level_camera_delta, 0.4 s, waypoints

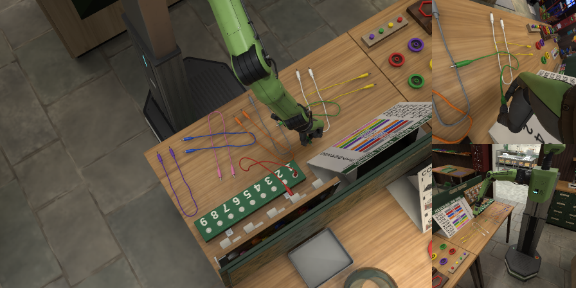R 233 1645 637, 8 89 -44, 63 30 72, 1, tips 18 35 106, 18 57 108, 7 45 62, -11 43 55. Base. Camera 2512, -5 93 36, 100 6 0

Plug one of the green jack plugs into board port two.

R458476507539472504499t501509495i502492495m500499501r500500500 B500500500
